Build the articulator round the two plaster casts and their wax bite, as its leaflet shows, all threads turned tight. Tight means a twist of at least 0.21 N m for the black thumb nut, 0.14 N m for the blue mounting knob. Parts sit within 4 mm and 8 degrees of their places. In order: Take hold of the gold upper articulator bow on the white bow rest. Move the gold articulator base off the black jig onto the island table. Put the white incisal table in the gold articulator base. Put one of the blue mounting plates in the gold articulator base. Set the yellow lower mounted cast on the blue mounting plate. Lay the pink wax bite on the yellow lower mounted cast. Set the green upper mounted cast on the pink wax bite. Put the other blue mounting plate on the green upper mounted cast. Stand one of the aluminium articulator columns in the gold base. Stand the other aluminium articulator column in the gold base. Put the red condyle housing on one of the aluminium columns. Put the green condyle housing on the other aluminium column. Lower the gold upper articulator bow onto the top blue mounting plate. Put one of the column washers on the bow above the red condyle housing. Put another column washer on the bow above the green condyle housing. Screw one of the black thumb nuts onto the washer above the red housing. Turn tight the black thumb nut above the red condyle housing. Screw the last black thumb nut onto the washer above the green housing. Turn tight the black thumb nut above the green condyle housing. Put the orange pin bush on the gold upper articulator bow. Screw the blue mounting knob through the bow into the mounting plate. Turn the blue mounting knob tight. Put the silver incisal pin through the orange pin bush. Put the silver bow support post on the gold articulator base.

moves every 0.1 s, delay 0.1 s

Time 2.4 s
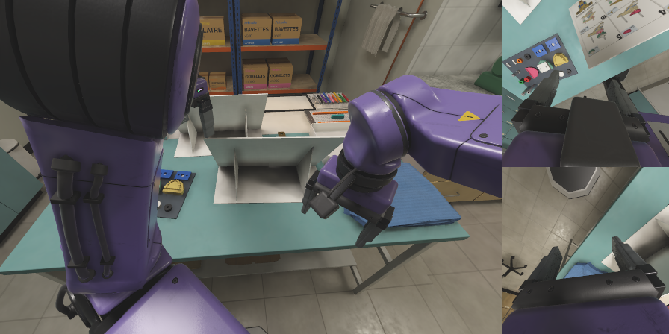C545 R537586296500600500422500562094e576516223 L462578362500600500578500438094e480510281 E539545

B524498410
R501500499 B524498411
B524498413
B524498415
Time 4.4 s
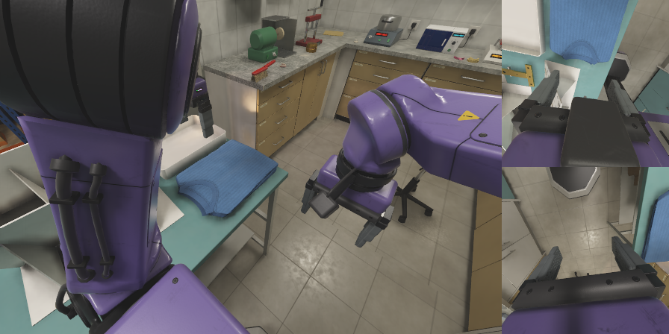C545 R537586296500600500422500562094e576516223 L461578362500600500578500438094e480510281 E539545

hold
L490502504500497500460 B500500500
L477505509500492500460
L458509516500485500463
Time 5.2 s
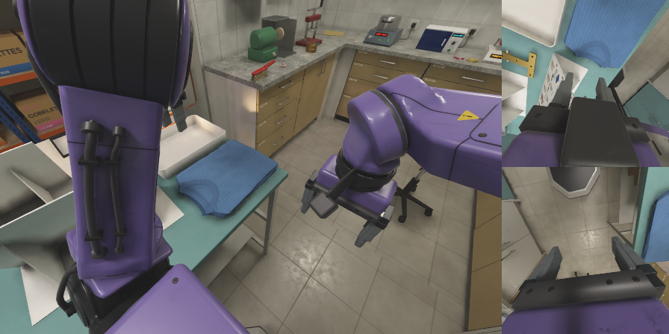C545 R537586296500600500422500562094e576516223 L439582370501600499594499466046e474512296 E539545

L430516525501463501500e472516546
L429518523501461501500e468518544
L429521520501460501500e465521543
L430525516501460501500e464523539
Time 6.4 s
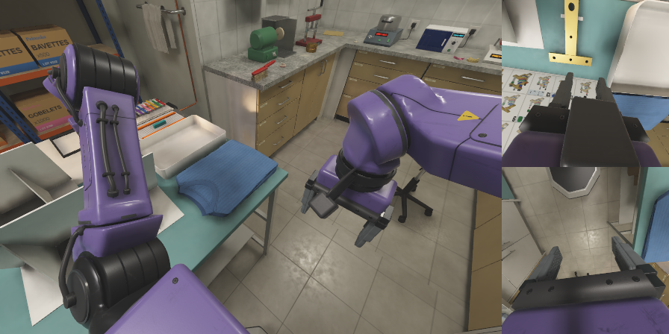C545 R537586296500600500422500562094e576516223 L374616376500600499567500574046e437536327 E539545

L469560487501497501500
L480552490
L488539493
L495523497
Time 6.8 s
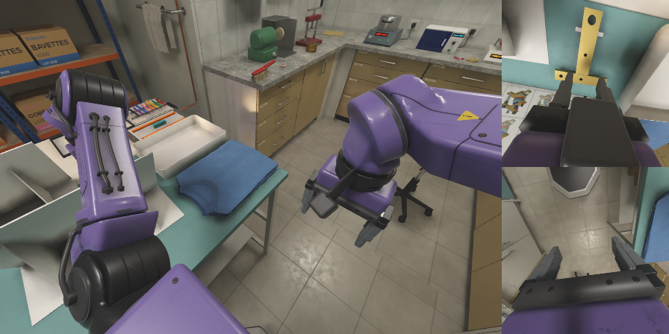C545 R537586296500600500422500562094e576516223 L366635372500600499565500576046e429544330 E539545

hold
hold
hold
hold
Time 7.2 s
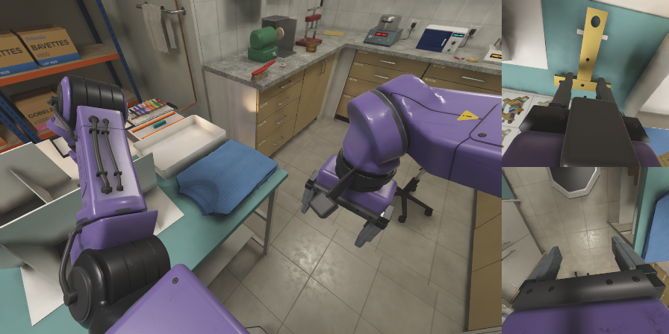C545 R537586296500600500422500562094e576516223 L365637372500600500565500576046e428546330 E539545

L500510500
L500521500
L500530500
L500530501500500499500
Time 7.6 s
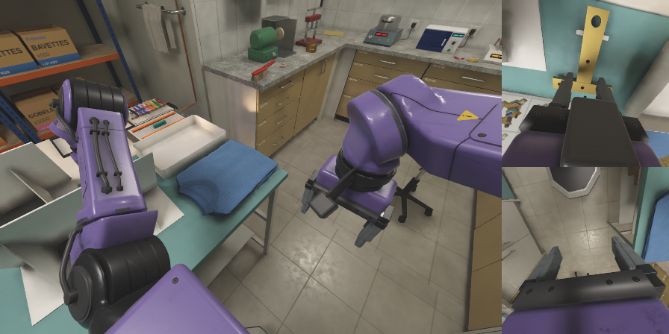C545 R537586296500600500422500562094e576516223 L365643372500600500565500576046e427548331 E539545

L500524500
L500517500
L501509500
hold
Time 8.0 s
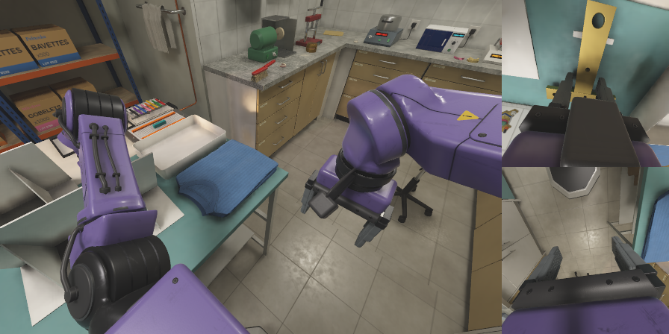C545 R537586296500600500422500562094e576516223 L365650372500600500565500576046e425552332 E539545

hold
hold
L500500500500500500480
hold
hold
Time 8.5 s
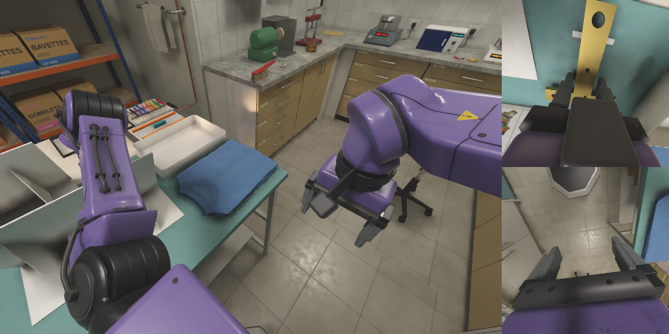C545 R537586296500600500422500562094e576516223 L365650372500600500565500576034e425552332 E539545

hold
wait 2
L500491500
L500481500
L501464501
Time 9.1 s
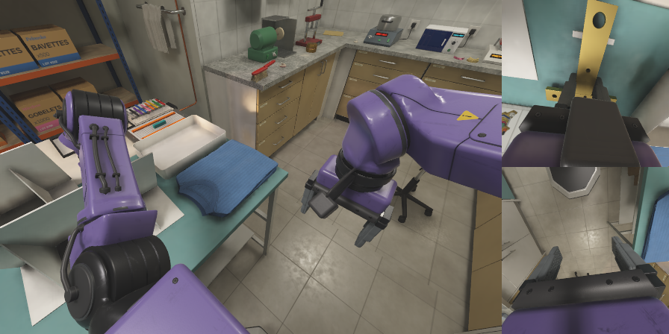C545 R537586296500600500422500562094e576516223 L365649372500600500565500576034e426551331 E539545

L502450501e514477495
L506437504
L510431507
L517429513
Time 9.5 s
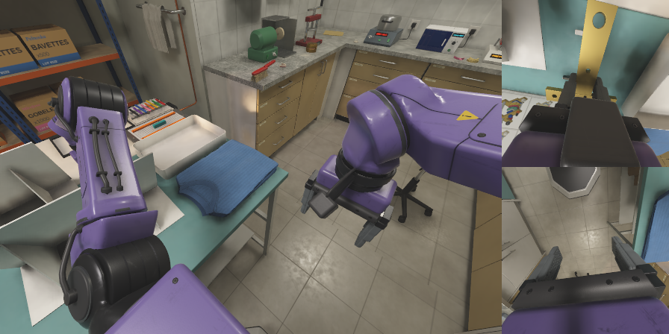C545 R537586296500600500422500562094e576516223 L366633373500600500565500576034e431542329 E539545

L522430518
L527432522
L530434523e518483493
L537438521500500500500e521483493
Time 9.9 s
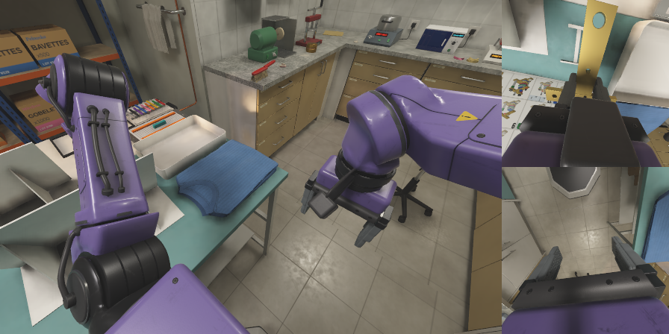C545 R537586296500600500422500562094e576516223 L373609379500600500565500576034e437534326 E539545

L544442518
L554448513500503500500
L560454507500506500500
L567463501500510500500
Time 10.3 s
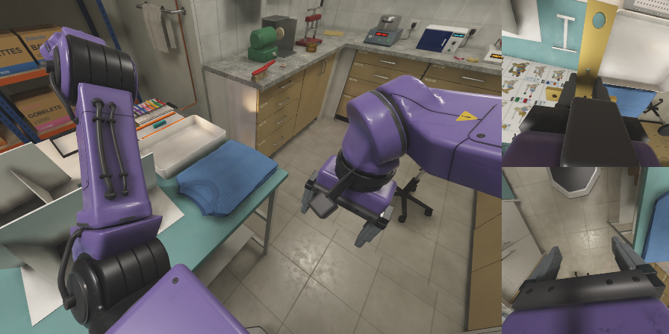C545 R537586296500600500422500562094e576516223 L388590385500600500566500575034e447527322 E539545

L570470497500513500500
L573477494499516499500e546482477
L574481491499517499500
L575485490499518499500
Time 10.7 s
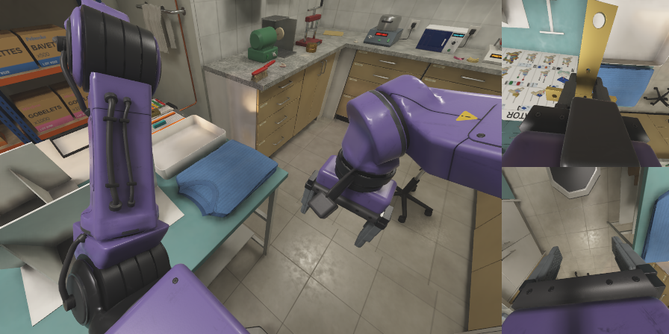C545 R537586296500600500422500562094e576516223 L411580385500600500577500564034e462520315 E539545

L575487489500519499500
L575489488500520500500
L576491487499520500500e537495471
L576493487499521500500e535498473
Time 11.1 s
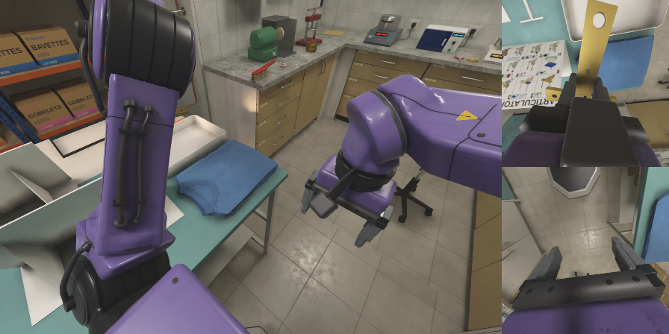C545 R537586296500600500422500562094e576516223 L436576381500600501589500546034e475517304 E539545

L576496488499521499500e532500474
L576498488499521499500
L576499487499520499500
L576500487500519500500
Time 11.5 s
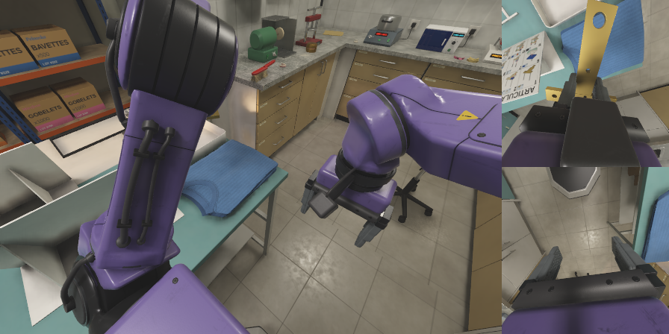C545 R537586296500600500422500562094e576516223 L462575378500600500597500523034e486517296 E539545

L576501487500519500500
L576503487500518499500e511501483
L575504487499517499500e501497487
L570504487499514499500e495495492
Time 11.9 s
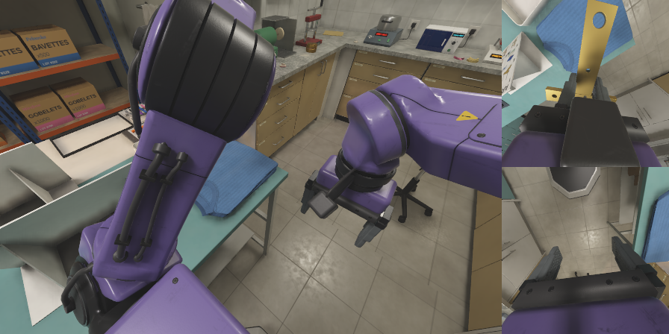C545 R537586296500600500422500562094e576516223 L487575374499600500600501501034e491517289 E539545

L563503489500512499500e494495497
L549502491500509499500e493497501
L535501494500506499500e496498502
L520500496e498500502
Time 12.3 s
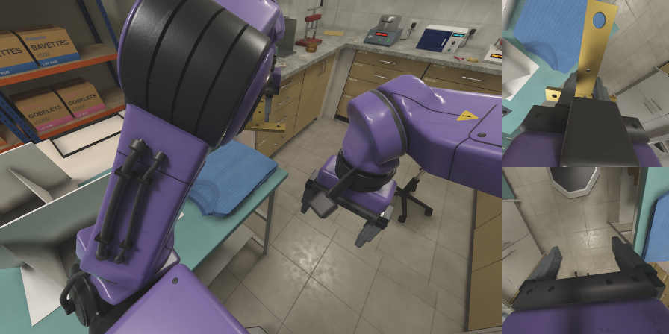C545 R537586296500600500422500562094e576516223 L507577370500600500599500488034e489516289 E539545

hold
hold
hold
hold
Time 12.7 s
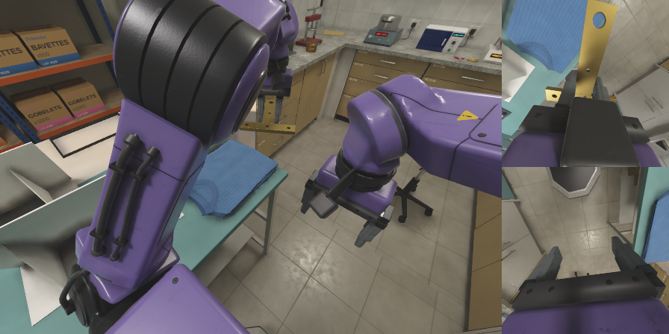C545 R537586296500600500422500562094e576516223 L511577370500600500599500487034e489516289 E539545

B499500500
B496500500
B492500501
B487500502
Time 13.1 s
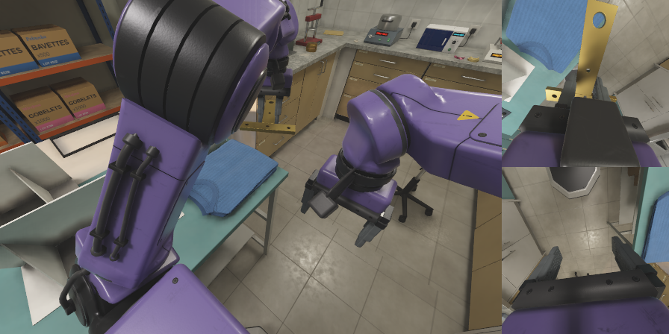C546 R537586296500600500422500562094e575516223 L511577370500600499599500487034e489516289 E539545

B483500502
B478500502
B474500502
B469500503
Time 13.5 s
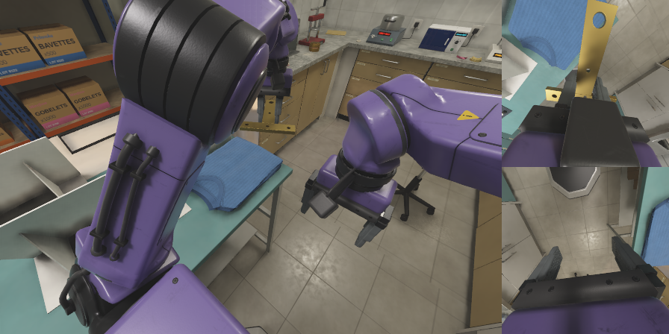C546 R537586296500600500422500562094e576516223 L511577370500600500599500487034e489516289 E539545

B465500504
B461500504
B457500505
B453500505
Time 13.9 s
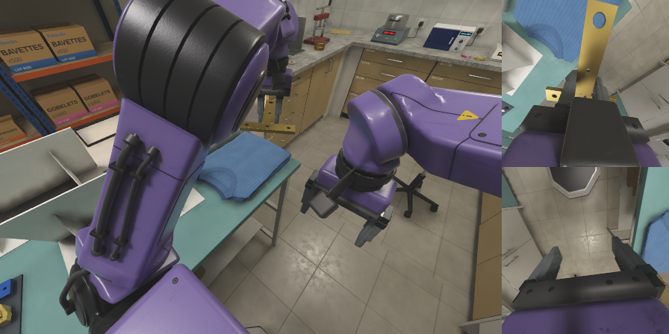C546 R537586296500600500422500562094e576516223 L511577370500600500599500487034e489516289 E539545

B449500506
B446500506
B443500507
B440500507
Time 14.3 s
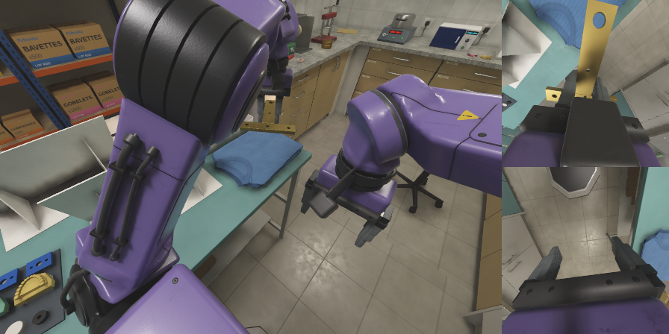C545 R537586296500600500422500562094e576516223 L511577370500600500599500487034e489516289 E539545

B436499508
B433499508
B431499508
B429500506
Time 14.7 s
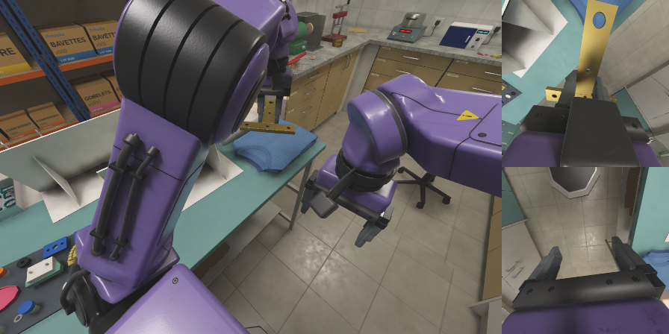C545 R537586296500600500422500562094e576516223 L511577370500600500599500487034e489516289 E539545

B427499508
B425499508
B423499509
B422500507
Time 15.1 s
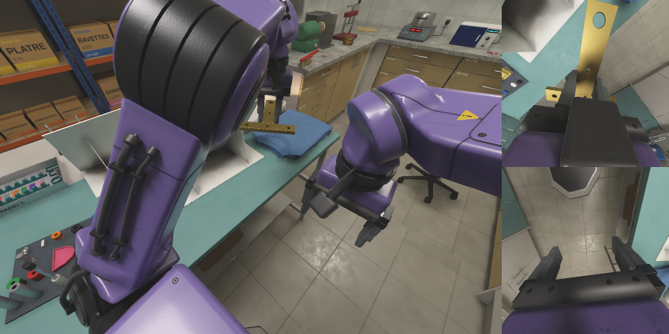C546 R537586296500600500422500562094e576516223 L511577370500600500599500487034e489516289 E539545

B420499509
B420499510
B419499509
B419500507
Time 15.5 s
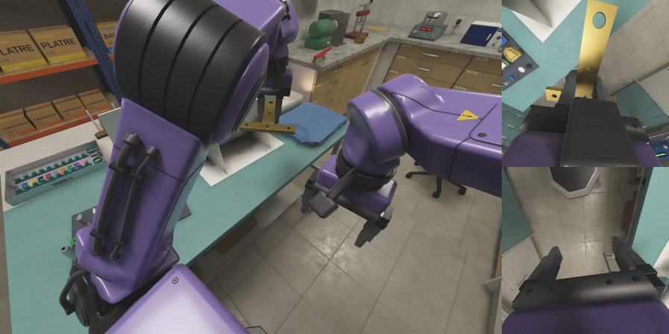C545 R537586296500600500422500562094e576516223 L511577370500600500599500487034e489516289 E539545

B418499509
B419499510
B419499509
B420500507
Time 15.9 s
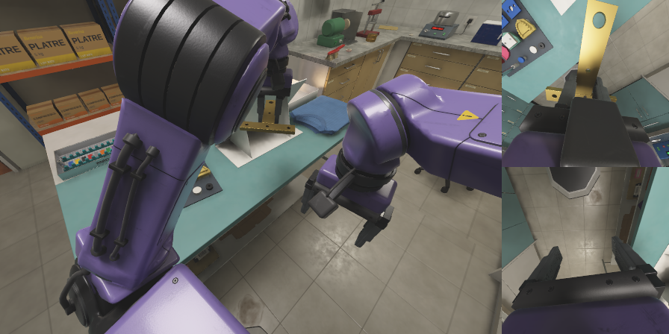C545 R537586296500600500422500562094e576516223 L511577370500600500599500487034e489516289 E539545

B420499509
B422499510
B423499509
B425500507
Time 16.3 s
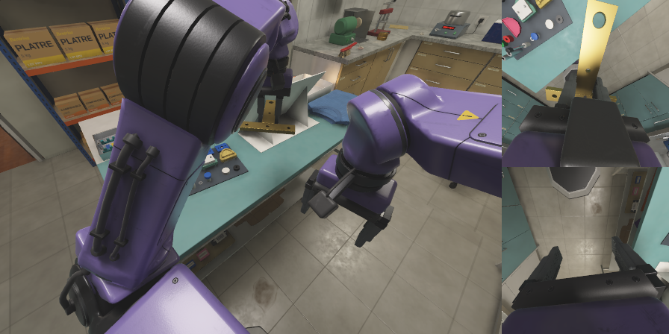C545 R537586296500600500422500562094e576516223 L511577370500600500599500487034e489516289 E539545

B427500508
B429499508
B432499509
B434500507
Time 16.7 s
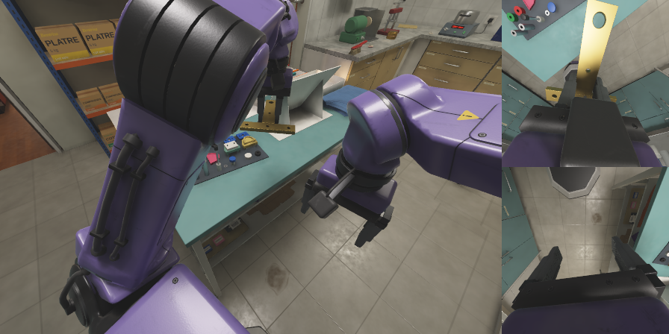C545 R537586296500600500422500562094e576516224 L511577370500600500599500487034e489516289 E539545

B437500506
B440500507
B443500508
B446500506
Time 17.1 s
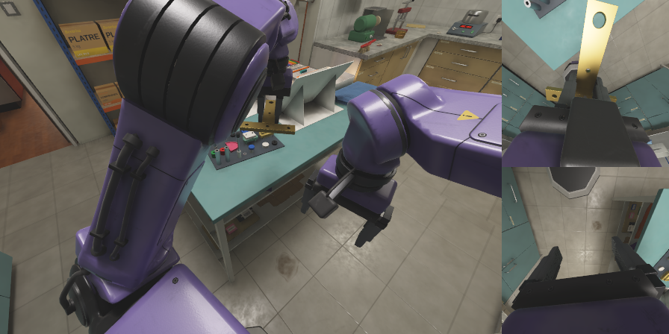C545 R537586296500600500422500562094e576516224 L511577370500600500599500487034e489516289 E539545

B450500506
B454500506
B458500506
B461500505
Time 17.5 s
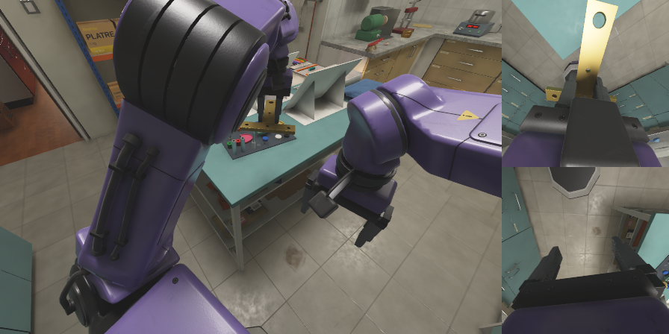C545 R537586296500600500422500562094e576516224 L511577370500600500599500487034e489516289 E539545

B465500504
B470500504
B475500503
B479500502
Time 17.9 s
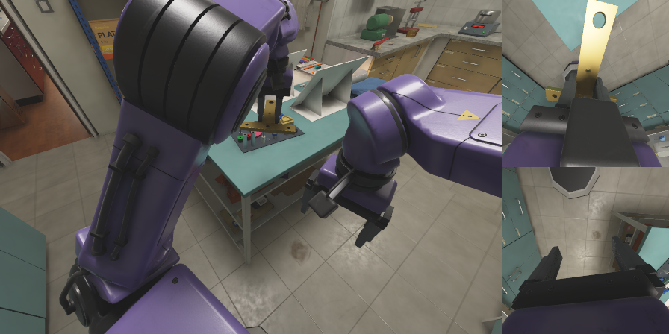C545 R537586296500600500422500562094e576516224 L511576370500600500599500487034e490516290 E539545

B483500502
B487500502
B492500501
hold
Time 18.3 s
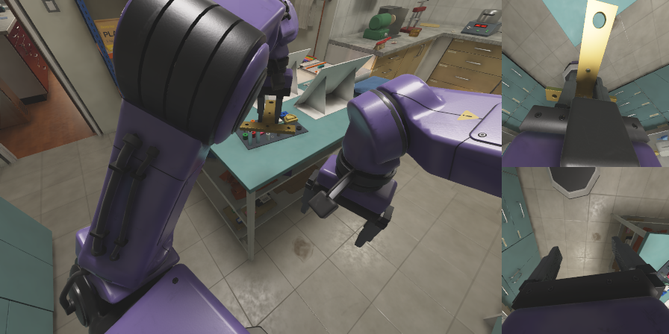C545 R537586296500600500422500562094e576516224 L511577370500600500599500487034e490516289 E539545

B500500504
B500500511
B500500521
L498499499 B500500530
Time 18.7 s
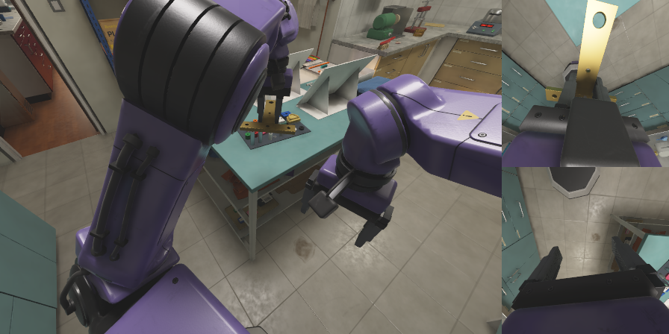C545 R537586296500600500422500562094e575516223 L511577370500600500599500487034e489516289 E539545

B500500538
R498500500 L497499500 B500500546
B500500553
B500500560
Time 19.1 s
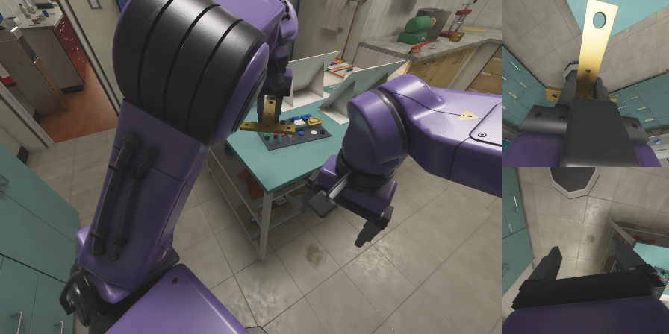C545 R537586296500600500422500562094e576516223 L510577370500600500599500487034e489516289 E539545

B500500566
B500500572
B500500577
R499499500 L499499499 B500500581
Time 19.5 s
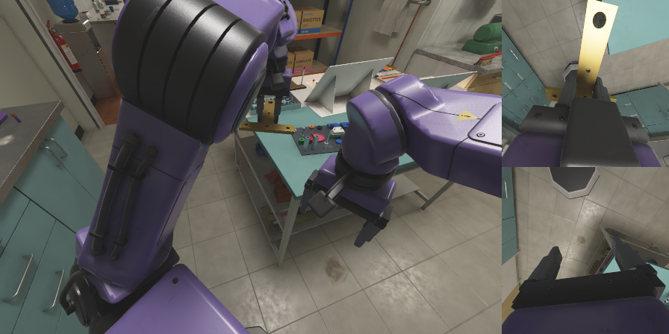C545 R537586296500600500422500562094e576516223 L510577370500600500599500487034e489516289 E539545

B500500584
B500500587
L499499500 B500500589
B500500589
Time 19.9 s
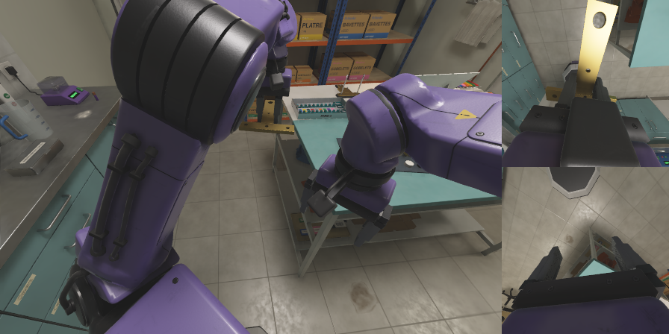C545 R536586296500600500422500562094e575516223 L510577370500600500599500487034e489516289 E539545

B500500589
B500500588
R500500499 B500500586
B500500583
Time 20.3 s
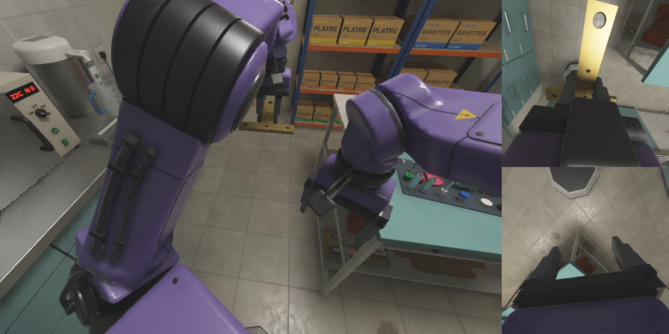C545 R536586296500600500422500562094e576516223 L510577370500600500599500487034e489516289 E539545

B500500580
B500500575
B500500570
B500500563
